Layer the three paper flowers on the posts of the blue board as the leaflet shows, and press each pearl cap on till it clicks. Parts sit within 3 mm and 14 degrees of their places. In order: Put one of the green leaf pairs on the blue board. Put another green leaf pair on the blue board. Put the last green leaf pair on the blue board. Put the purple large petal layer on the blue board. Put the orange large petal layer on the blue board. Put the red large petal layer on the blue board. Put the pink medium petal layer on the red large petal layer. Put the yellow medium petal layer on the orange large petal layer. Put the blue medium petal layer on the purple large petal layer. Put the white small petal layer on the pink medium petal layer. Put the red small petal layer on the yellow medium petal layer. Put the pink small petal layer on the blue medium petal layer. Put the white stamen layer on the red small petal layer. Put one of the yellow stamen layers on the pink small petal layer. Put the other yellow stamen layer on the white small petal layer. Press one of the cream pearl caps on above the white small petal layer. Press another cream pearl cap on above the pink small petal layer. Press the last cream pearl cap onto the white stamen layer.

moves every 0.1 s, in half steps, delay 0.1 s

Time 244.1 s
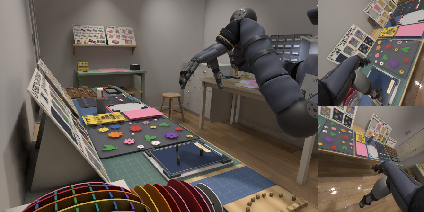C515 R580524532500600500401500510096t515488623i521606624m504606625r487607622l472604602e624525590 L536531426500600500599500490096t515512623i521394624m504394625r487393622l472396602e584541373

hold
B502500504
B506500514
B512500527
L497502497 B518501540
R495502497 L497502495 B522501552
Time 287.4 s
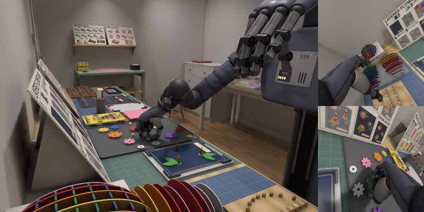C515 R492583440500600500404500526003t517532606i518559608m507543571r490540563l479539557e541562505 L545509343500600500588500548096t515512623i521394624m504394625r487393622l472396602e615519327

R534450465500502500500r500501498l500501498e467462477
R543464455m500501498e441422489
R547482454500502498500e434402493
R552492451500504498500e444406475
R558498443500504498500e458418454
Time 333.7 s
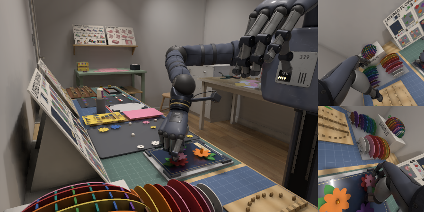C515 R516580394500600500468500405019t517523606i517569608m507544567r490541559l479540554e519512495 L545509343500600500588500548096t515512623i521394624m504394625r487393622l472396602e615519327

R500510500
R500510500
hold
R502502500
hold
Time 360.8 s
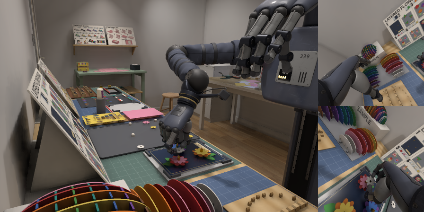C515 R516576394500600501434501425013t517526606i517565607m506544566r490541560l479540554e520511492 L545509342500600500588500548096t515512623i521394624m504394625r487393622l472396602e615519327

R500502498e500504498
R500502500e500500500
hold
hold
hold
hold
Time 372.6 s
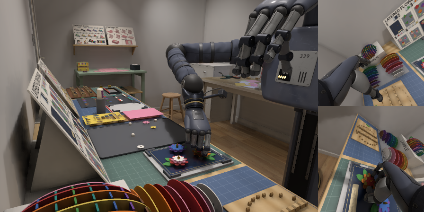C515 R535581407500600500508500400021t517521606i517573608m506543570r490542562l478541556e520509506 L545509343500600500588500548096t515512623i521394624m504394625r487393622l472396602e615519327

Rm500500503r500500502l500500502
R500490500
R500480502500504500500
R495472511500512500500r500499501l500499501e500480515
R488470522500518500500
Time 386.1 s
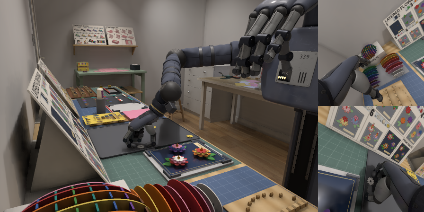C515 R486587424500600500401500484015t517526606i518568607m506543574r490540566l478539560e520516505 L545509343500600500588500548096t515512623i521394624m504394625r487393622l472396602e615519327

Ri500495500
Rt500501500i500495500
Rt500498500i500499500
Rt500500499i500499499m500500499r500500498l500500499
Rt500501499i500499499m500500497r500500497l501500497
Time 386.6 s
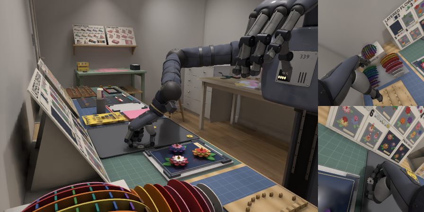C515 R486587424500600500401500484010t518528606i518563608m506543574r490540566l478539560e520516505 L545509343500600500588500548096t515512623i521394624m504394625r487393622l472396602e615519327

Rt500503499i501497499
R500492500m500500497r500500497l501501497
R502482500m500500497r500500497
R504468499500498500500i500496499m500500497l500500498
R509456496500494500500m500500497r500501497l500501498e499474506
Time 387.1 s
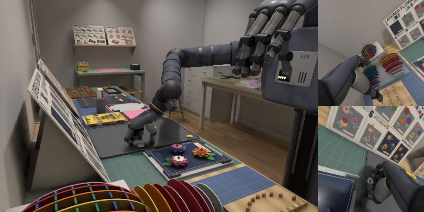C515 R486585424500600500401500484009t518529606i518563608m507544569r490540562l479540556e520514506 L545509343500600500588500548096t515512623i521394624m504394625r487393622l472396602e615519327

R530448489500490500500e499470506
R554452481500488500500e499476504
R577468472500486500500e498486491
R591484466500486500500e497494481
R596494465500484498500e497500472
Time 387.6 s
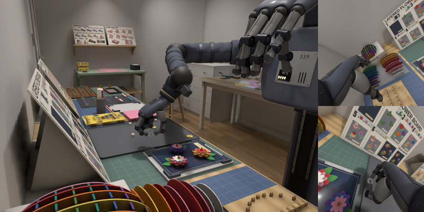C515 R498574420499600500403499475009t518529606i518563608m507544567r490541559l479541554e520509506 L545509343500600500588500548096t515512623i521394624m504394625r487393622l472396602e615519327

R595498467500484498500e497500462
R595502467500484500500
R593502466500484500500
R582504470500488498500
R568510476500490498500
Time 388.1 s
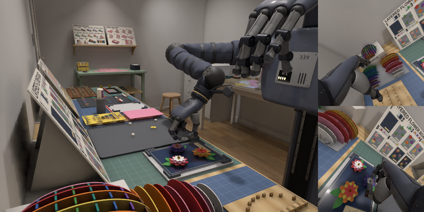C515 R526573410499600500408499460009t518529606i518563608m507544567r490541559l479541554e519510493 L545509343500600500588500548096t515512623i521394624m504394625r487393622l472396602e615519327

R545512485500492500500
R525512492500494500500
R509508496
R502504499
R500502500
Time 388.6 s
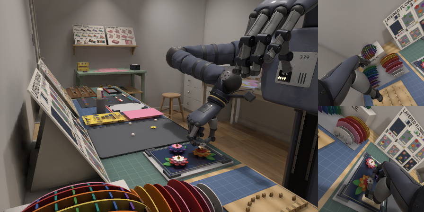C515 R535576407500600500411500455009t518529606i518563608m507544567r490541559l479541554e520513489 L545509343500600500588500548096t515512623i521394624m504394625r487393622l472396602e615519327

hold
hold
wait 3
R498502501
R498506501
R500510502e500498500
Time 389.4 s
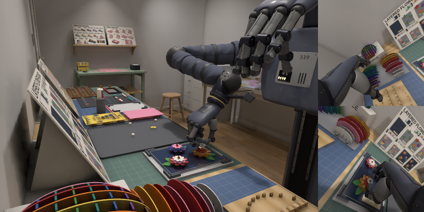C515 R535577407500600500411500455009t518529606i518563608m507544567r490541559l479541554e520513489 L545509343500600500588500548096t515512623i521394624m504394625r487393622l472396602e615519327

R500510500
R500510500
R500512500
R500510500
R502508500
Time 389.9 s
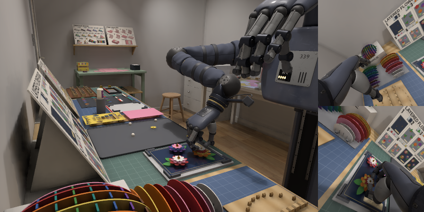C515 R535580407500600500411500455009t518529606i518563608m507544567r490541559l479541554e520514489 L545509343500600500588500548096t515512623i521394624m504394625r487393622l472396602e615519327

hold
hold
hold
Rt500501500i501497499
Rt500501500i500499500
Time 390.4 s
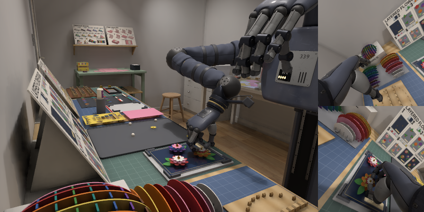C515 R535580407500600500411500455009t518529606i518563608m507544567r490541559l479541554e520514489 L545509343500600500588500548096t515512623i521394624m504394625r487393622l472396602e615519327

Rt500499500i500501500
Rt500497500i500503500
Rt499495500i499504500
Rt499495500i499506500m500500501r500500501l500500501
Rt499498500m500500504r500500502l500499502
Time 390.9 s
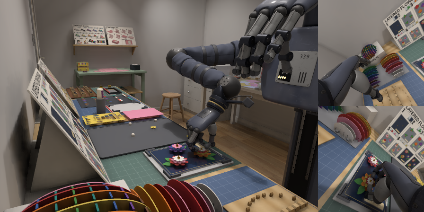C515 R535580408500600500411500455014t517526607i517566608m507544567r490541559l479541554e520514489 L545509343500600500588500548096t515512623i521394624m504394625r487393622l472396602e615519327

Rm500500505l500498503
R498496500500498500500m500500505r500500502l500499504
R498486501r500500502l501499503
R496478507500498500500m500500502r500500502
R488472524500494500500r500500502l501500501
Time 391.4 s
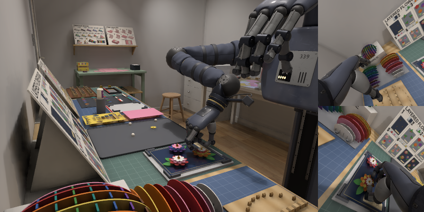C515 R534578408500600500411500454017t517525607i517570608m507543573r490541563l479539558e520513490 L545509343500600500588500548096t515512623i521394624m504394625r487393622l472396602e615519327

R477472542500490500500r500500502l500500501
R466480561500486500500e502476589
R458488576500486500500e509478608
R454494583500484498500r500499501e521486621
R451498585500484498500e530488617
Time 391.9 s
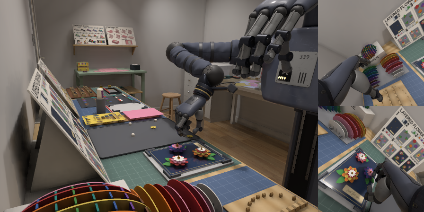C515 R526573423500600500417500445017t517525607i517570608m507543574r490541565l479539559e520508509 L545509343500600500588500548096t515512623i521394624m504394625r487393622l472396602e615519327

R451502585500484500500e539492613
R451500585500484500500e547496607
R451498585500484500500e553494600
R451500585498484500500e558494589 Le500498500
R451500585500484500500e561496578
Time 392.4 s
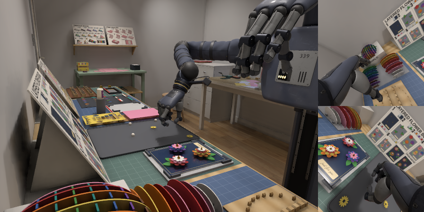C515 R512573446500600500427500432017t517525607i517570608m507543574r490540566l479539559e531506540 L545509343500600500588500548096t515512623i521394624m504394625r487393622l472396602e615518327

R451502585500482500500e559502569
R451506585500482500500e553504559
R455516579500484500500e544504544
R465530563500486500500e526506527
R476538543502490500500e513506514
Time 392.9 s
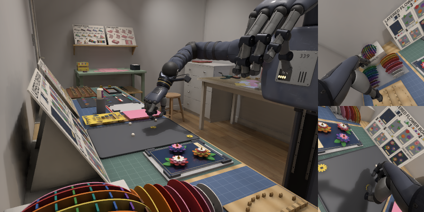C515 R498577470501600499439500421017t517525607i517570608m507543574r490540566l479539559e547507558 L545509343500600500588500548096t515512623i521394624m504394625r487393622l472396602e615519327

R486532521501492502500e501504502
R496522507
R500510502500498500500
R500504500
hold
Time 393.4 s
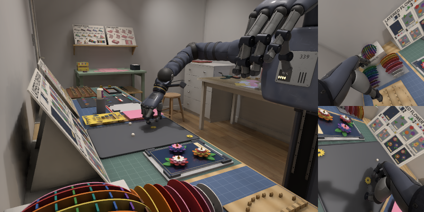C515 R496582473500600500442500418017t517525607i517570608m507543574r490540566l479539559e547507558 L545509343500600500588500548096t515512623i521394624m504394625r487393622l472396602e615519327

hold
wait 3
R497504495
R496506491
R496510493
R497512495
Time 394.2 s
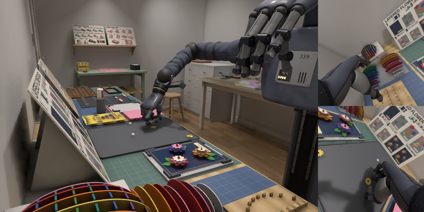C515 R496583472500600500442500418017t517525607i517570608m507543574r490540566l479539559e546507557 L545509343500600500588500548096t515512623i521394624m504394625r487393622l472396602e615519327

R499514498
R500516500
R500514500
R500508500
hold
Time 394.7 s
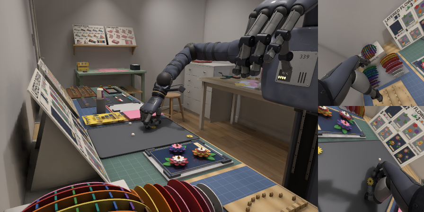C515 R495587471500600500442500418017t517525607i517570608m507543574r490540566l479539559e545508556 L545509343500600500588500548096t515512623i521394624m504394625r487393622l472396602e615519327

hold
Rt501504500i501495500
Rt501505500
R500500500i501495500
Ri500495500
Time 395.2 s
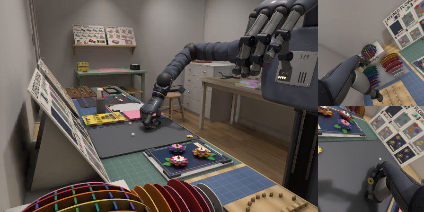C515 R495587471500600500442500418010t517529607i518565608m507543574r490540566l479539559e545508556 L545509343500600500588500548096t515512623i521394624m504394625r487393622l472396602e615519327

Rt500501500i500495500
Rt500498499i500499499
Rt500500498i501498498m500500498r500500498l500501498
Rm500500497r500500497l501500497
Rt500503499i500496499m500500497l501500497
